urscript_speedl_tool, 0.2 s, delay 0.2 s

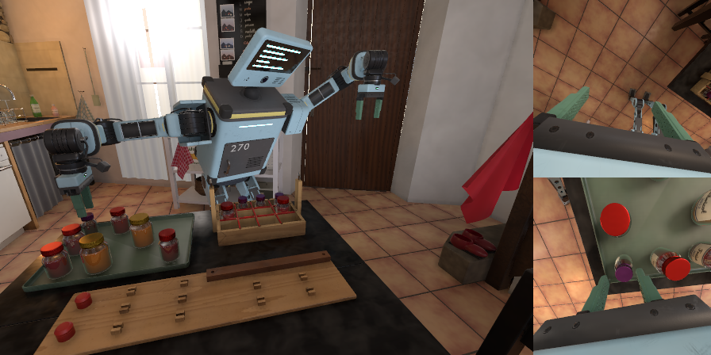R -553 330 655, 0 100 2, 30 2 -95, 48. L 419 93 1022, 0 100 0, -84 0 -55, 110. Base. Camera 1172, 0 33 94, 100 1 0

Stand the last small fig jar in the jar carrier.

speedl(in_tool([-0.007, 0.016, 0.055, 0.00, 0.00, 0.00]), a=5) # right
rq_move(145) # right
speedl(in_tool([0.000, 0.000, 0.000, 0.00, 0.00, 0.00]), a=5) # left
rq_move(0) # left
set_base([0.000, 0.000, 0.00])
